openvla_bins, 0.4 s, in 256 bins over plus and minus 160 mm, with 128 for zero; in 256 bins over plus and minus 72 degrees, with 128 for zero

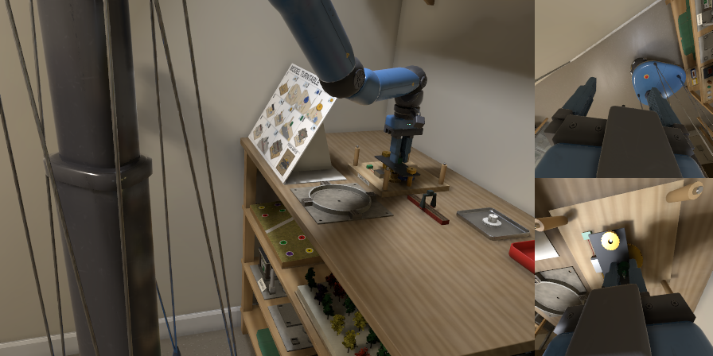R 378 -58 1301, -4 92 39, 96 -8 28, 21. L -493 -170 1360, -4 92 39, 91 19 -36, 94. Base. Camera 1367, 4 -92 -39

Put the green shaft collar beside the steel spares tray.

129 104 118 128 128 128 0 128 128 128 128 128 128 255 128 128 128
